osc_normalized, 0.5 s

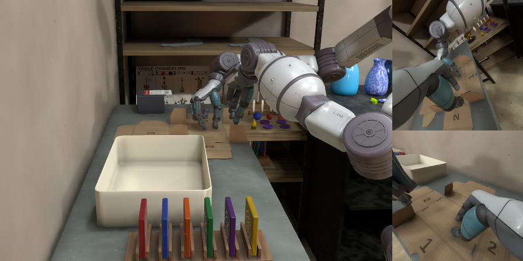R 745 -199 23, -21 37 -91, 88 48 -1, 8, tips 23 38 153, 24 78 155, 8 54 93. L 655 -74 95, 18 0 -98, -37 93 -7, 10, tips 21 -37 153, 23 -79 155, 8 -55 93. Base. Camera 650 1313 504, 9 -94 -32, -100 -10 1

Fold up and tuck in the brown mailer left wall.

[0.000, 0.000, 0.000, 0.000, 0.000, 0.000, 0.90, 0.014, 0.017, -0.009, 0.002, -0.018, -0.011, 0.000, 0.000, 0.000, 0.009, -0.015, -0.083, 0.000, 0.000, 0.000, 0.83, 0.000, 0.000, 0.000, 0.000, 0.000, 0.000, 0.000, 0.000, 0.000, 0.000, 0.000, 0.000]
